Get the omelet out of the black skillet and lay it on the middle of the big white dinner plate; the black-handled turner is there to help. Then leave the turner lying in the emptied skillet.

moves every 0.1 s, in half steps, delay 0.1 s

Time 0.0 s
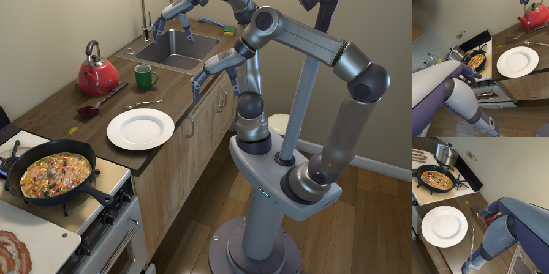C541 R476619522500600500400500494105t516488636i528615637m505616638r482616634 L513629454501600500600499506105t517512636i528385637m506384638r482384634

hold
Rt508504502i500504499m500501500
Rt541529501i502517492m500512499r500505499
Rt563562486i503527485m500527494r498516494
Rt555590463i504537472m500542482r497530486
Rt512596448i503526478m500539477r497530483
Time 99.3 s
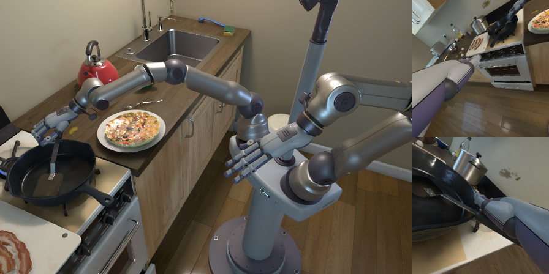C541 R369698468475596485416471455000t571605588i527598626m505602633r484596627 L547647392500600500596500528034t561386582i533341606m506329610r478340606

R503462504
R503448505
R505438513
R505434524
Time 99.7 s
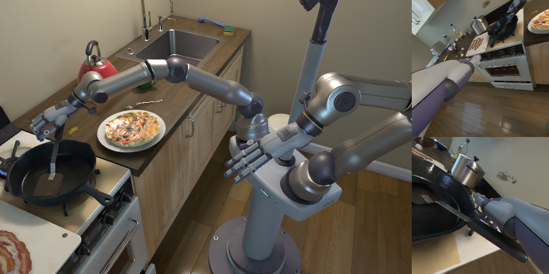C541 R370689470475596485416471455000t571605588i527598626m505602633r484596627 L547647392500600500596500528034t561386582i533341606m505329610r478340606

R510428537
R512426549
R514426556
R514428556
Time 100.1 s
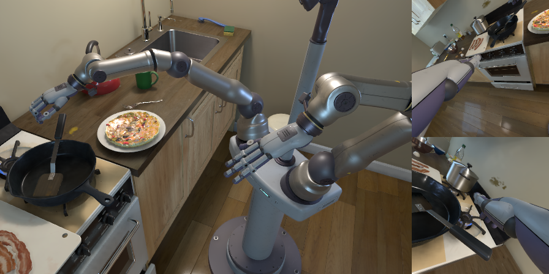C541 R371675477475596485416471455000t571605588i527598626m506602633r484596627 L547647392500600500596500528034t561386582i533341606m506329610r478340606

R516428556
R515434552
R510450541
R505470525
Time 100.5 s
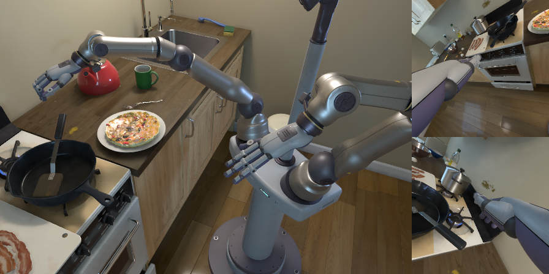C541 R375658490475596485416471455000t571605588i527598626m505602633r484596627 L547647392500600500596500528034t561386582i533341606m506329610r478340606

R502488510
R501496504
R500500500
hold
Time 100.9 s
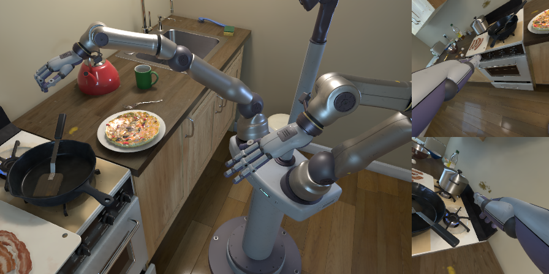C541 R375656492475596485416471455000t571605588i527598626m505602633r484596627 L547647392500600500596500528034t561386582i533341606m506329610r478340606

hold
hold
hold
hold
